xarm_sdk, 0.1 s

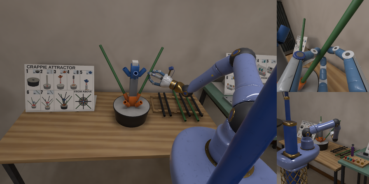R 665 133 262, 67 73 11, 63 -48 -61, 21, tips 0 -15 148, 17 11 147, -16 11 147. Base. Camera -219 419 704, 82 -20 -53, -19 -98 8
arm.set_servo_cartesian([665.1, 133.1, 262.5, -79.8, -51.5, -50.7])
arm.set_gripper_position(124)
arm.move_thumb(0.0, -15.1, 147.6)
arm.move_index(17.4, 10.8, 147.4)
arm.move_middle(-16.3, 10.9, 147.0)
base.move(0.0, 0.0, 0.0)

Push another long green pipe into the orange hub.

arm.set_servo_cartesian([664.4, 134.5, 260.7, -80.1, -51.5, -50.3])
arm.set_gripper_position(38)
arm.move_thumb(0.0, 0.5, 140.1)
arm.move_index(10.2, -0.7, 142.7)
arm.move_middle(-9.9, 0.2, 142.8)
base.move(0.0, 0.1, 0.0)
